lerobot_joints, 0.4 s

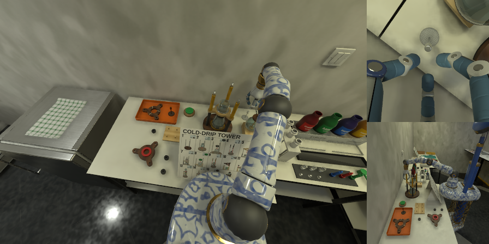R joints 19 65 9 39 -10 74 -116, 685 -189 135, 3 -5 -100, -22 97 -5, 26, tips 0 -20 146, 18 11 147, -18 10 146. Torso joints 579. Base. Head 8 53. Camera 13 161 775, 59 8 -80, 14 -99 0
{"j1.pos": 18.8, "j2.pos": 65.0, "j3.pos": 8.6, "j4.pos": 39.3, "j5.pos": -10.3, "j6.pos": 73.9, "j7.pos": -115.6, "grip.pos": 18, "thumb_x.pos": 0.0, "thumb_y.pos": -20.5, "thumb_z.pos": 146.1, "index_x.pos": 18.2, "index_y.pos": 10.6, "index_z.pos": 146.5, "middle_x.pos": -18.0, "middle_y.pos": 10.4, "middle_z.pos": 146.1, "t1.pos": 579.1, "forward.pos": 0.0, "left.pos": 0.0, "turn_left.pos": 0.0, "pan.pos": 8.0, "tilt.pos": 53.1}

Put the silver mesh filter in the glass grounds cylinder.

{"j1.pos": 19.0, "j2.pos": 68.3, "j3.pos": 8.8, "j4.pos": 39.9, "j5.pos": -11.0, "j6.pos": 69.5, "j7.pos": -117.6, "grip.pos": 18, "thumb_x.pos": 0.0, "thumb_y.pos": -19.9, "thumb_z.pos": 146.3, "index_x.pos": 18.2, "index_y.pos": 10.7, "index_z.pos": 146.8, "middle_x.pos": -18.1, "middle_y.pos": 10.4, "middle_z.pos": 146.0, "t1.pos": 579.2, "forward.pos": 0.0, "left.pos": 0.0, "turn_left.pos": 0.0, "pan.pos": 8.0, "tilt.pos": 53.1}
